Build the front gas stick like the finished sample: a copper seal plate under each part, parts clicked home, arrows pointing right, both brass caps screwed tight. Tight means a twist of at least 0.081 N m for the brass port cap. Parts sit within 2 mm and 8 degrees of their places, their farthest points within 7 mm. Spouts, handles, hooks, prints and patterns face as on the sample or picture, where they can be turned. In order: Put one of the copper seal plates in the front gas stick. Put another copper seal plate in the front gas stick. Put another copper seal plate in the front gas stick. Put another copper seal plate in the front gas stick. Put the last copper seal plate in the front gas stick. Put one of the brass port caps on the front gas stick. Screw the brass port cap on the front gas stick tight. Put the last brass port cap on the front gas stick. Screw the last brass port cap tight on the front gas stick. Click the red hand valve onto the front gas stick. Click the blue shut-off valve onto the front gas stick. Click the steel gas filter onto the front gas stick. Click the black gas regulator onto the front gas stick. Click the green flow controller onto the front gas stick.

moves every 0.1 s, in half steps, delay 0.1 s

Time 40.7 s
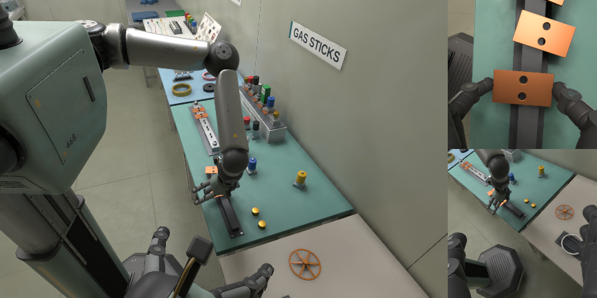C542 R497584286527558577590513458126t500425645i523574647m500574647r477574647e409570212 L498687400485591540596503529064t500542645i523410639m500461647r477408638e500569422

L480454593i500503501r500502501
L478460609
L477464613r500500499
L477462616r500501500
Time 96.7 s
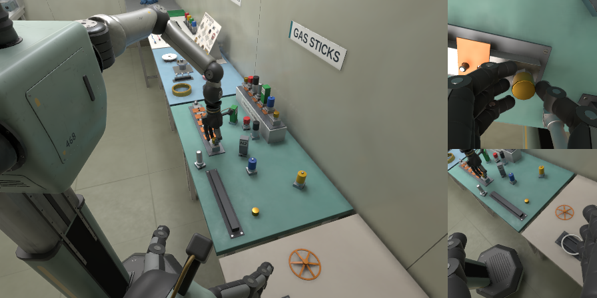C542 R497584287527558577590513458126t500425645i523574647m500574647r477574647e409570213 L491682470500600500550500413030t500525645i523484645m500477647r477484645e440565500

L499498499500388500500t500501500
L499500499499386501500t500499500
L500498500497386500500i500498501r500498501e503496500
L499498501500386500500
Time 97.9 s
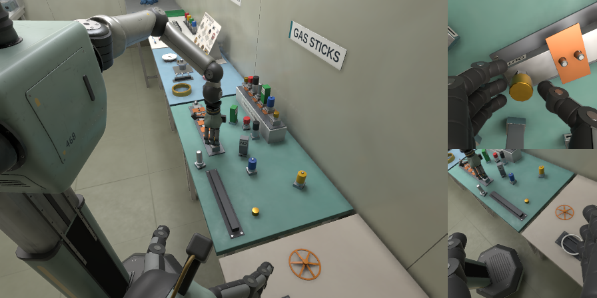C542 R497584287527558577590513458126t500425645i523574647m500574647r477574647e409570213 L491682470500600500501500600034t500527645i523475647m500475646r477475647e438567500

L497500500500386500500
L500498500500388500500
L497498500499386501500
L497498500499386501500
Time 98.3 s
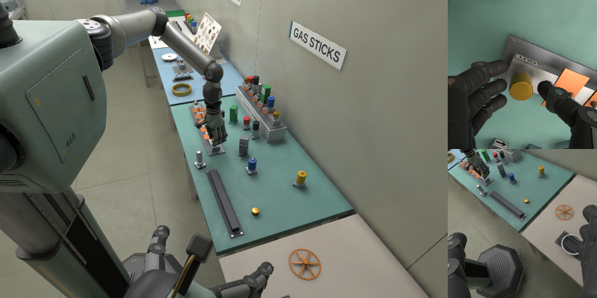C542 R497584287527558577590513458126t500425645i523574647m500574647r477574647e409570213 L491682470500600500433500575034t500527645i523475647m500475646r477475647e439567500

L497500500499386501500
L499500501500388500500
L499498501500402500500
L499498499500422500500
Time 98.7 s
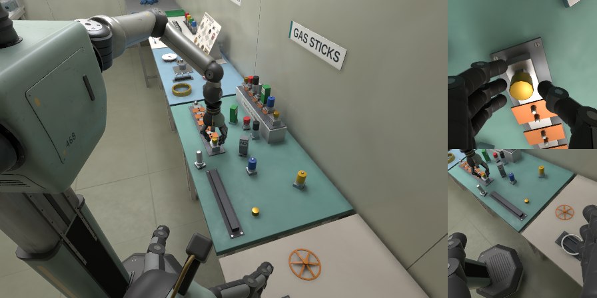C542 R497584287527558577590513458126t500425645i523574647m500574647r477574647e409570213 L491682470500600500400500490034t500527645i523475647m500475646r477475647e438568500

L499498499500456500500
hold
hold
hold
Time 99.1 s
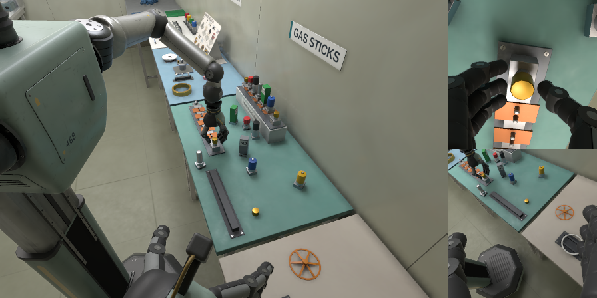C542 R497584287527558577590513458126t500425645i523574647m500574647r477574647e409570213 L491682470500600500407500463034t500527645i523475647m500475646r477475647e438568500

Lt500496500i500504500m500503501r500504500
Lt500495500i500506500m500506501r500506500
Lt500495500m500505500
Lt500495500i500506500m500506500r500506500
Lt500499500i500501500m500502500r500501500
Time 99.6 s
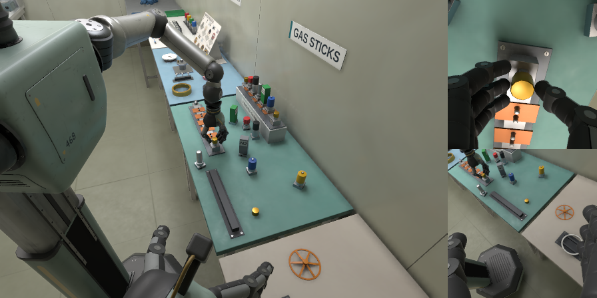C542 R497584287527558577590513458126t500425645i523574647m500574647r477574647e409570213 L491682470500600500407500464025t500522645i523480647m500479647r477480647e438568500

Lt500488496i500506498m500507498r500506498
Lt500478490i500511496m500513495r500511496
Lt500475488i500512495m500515494r500512495
L499498501500516500500t500480490i500507497r500507497
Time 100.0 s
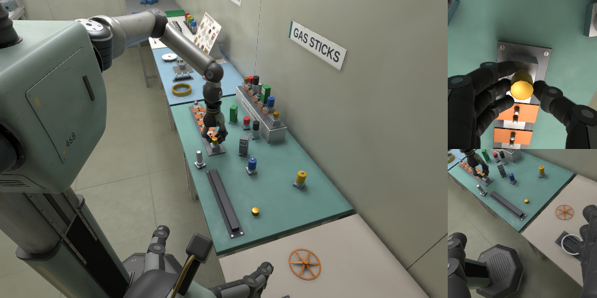C542 R497584287527558577590513458126t500425645i523574647m500574647r477574647e409570213 L491682470500600500407500464021t500519644i523486645m500480647r477486645e438568500

L501498501500544500500t500482492i500503499m500517494r500503499
L503498503500574500500t500485494i500500501m500517495r500500501e507496499
L504496501500598497500t500487495i500499501r500499501
L503496500500610497500t500488495m500516495
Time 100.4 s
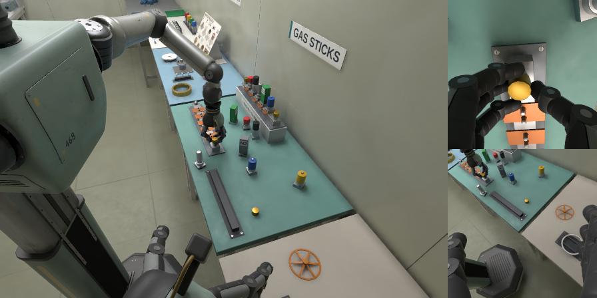C542 R497584287527558577590513458126t500425645i523574647m500574647r477574647e409570213 L491683470500600500400500493021t500517643i523493643m500478647r477493643e438568500

L501498499500612500500t500488496i500498501m500515496r500498501
L501498499500612500500t500490496i500497501m500513496r500497501
L500498497501614499500t500491497e511494497
L497498497501614499500t500491497i500498501r500498501
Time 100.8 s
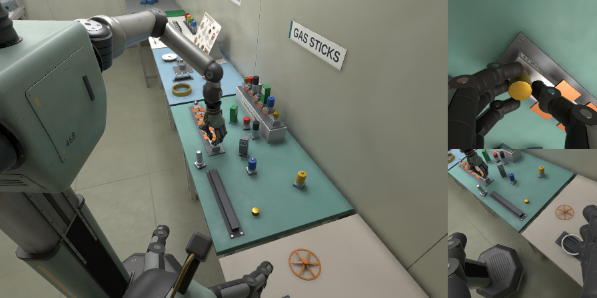C542 R497584287527558577590513458126t500425645i523574647m500574647r477574647e409570213 L491682470500600500434500575021t500518644i523491644m500479647r477491644e438567500

L497498497500612500500m500512497
L497498497500612500500t500491497
L496498499501612499500t500492497i500499500r500499500
L494498497501612499500
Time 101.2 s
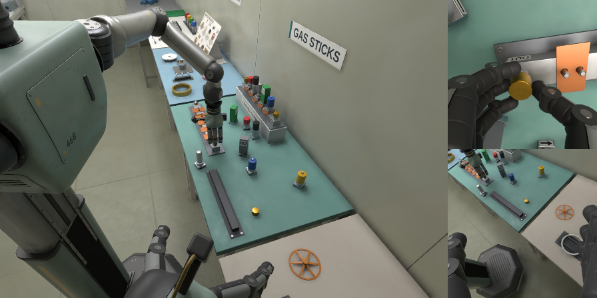C542 R497584287527558577590513458126t500425645i523574647m500574647r477574647e409570213 L492682470500600500502500600021t500518644i523489645m500479647r477489645e439566500

L494500497503612500500t500493497i500499500r500499500
L493500499501612501500t500493498m500511497e507496499
L494498500500614500500t500492497
L494500500500614500500t500490497
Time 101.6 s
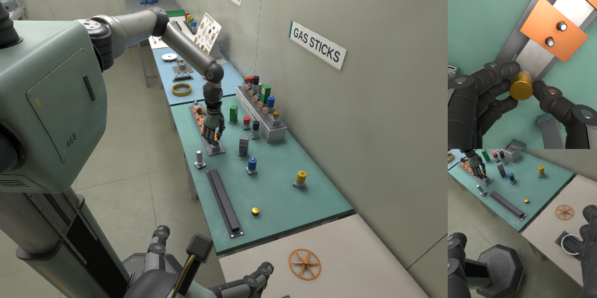C542 R497584287527558577590513458126t500425645i523574647m500574647r477574647e409570213 L492682470500600500575500566022t500519645i523488645m500480647r477488645e439566500

L493500501501612499500
L494500503501612499500i500501500r500501500e507494499
L494500503501612499500
L494498503501610499500
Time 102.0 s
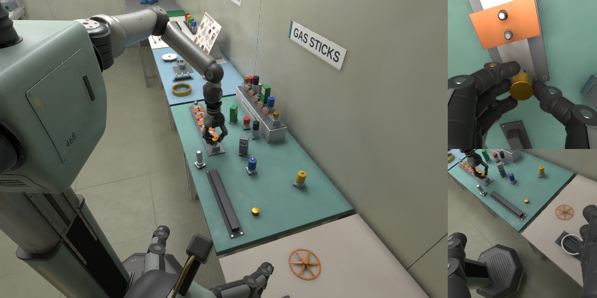C542 R497584287527558577590513458126t500425645i523574647m500574647r477574647e409570213 L492682469500600500598500478021t500519645i523489645m500480647r477489645e440565499

L494500503501612499500t500491497
L496500504501604499500i500499500r500499500
L496500504500586500500t500492497m500509497
L497500503500562500500
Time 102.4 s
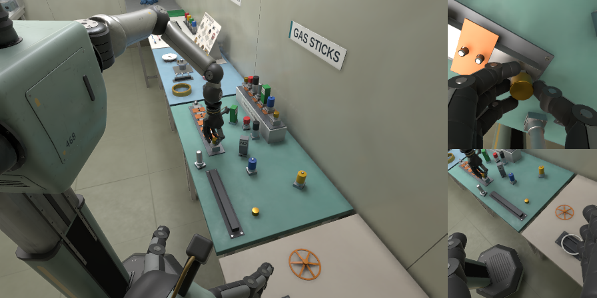C542 R497584287527558577590513458126t500425645i523574647m500574647r477574647e409570213 L491682469500600500560500420021t500519645i523489645m500480647r477489645e440565500

Li500499501r500499501
L497500503501508499500t500491497
Lm500510497
Lr500501500
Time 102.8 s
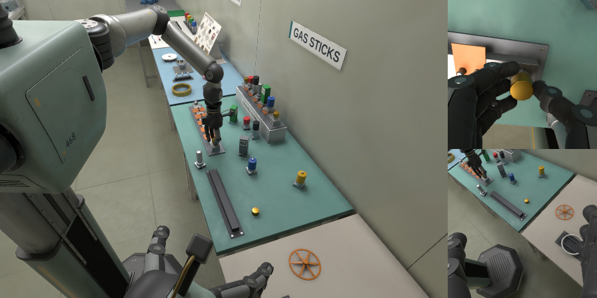C542 R497584287527558577590513458126t500425645i523574647m500574647r477574647e409570213 L491683469500600500535500406021t500519645i523488645m500480647r477488645e440565500

L497498503500506500500t500492497m500509497
L497498503500518500500
L497500503500528500500r500499500
L497500503500532500500t500493498m500508498
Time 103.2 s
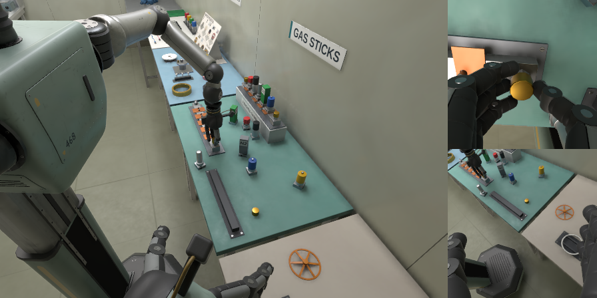C542 R497584287527558577590513458126t500425645i523574647m500574647r477574647e409570213 L491682469500600500526500404021t500520645i523487646m500480647r477488645e440565500

L497500503500524500500e507494499
L497498503500512500500
hold
hold
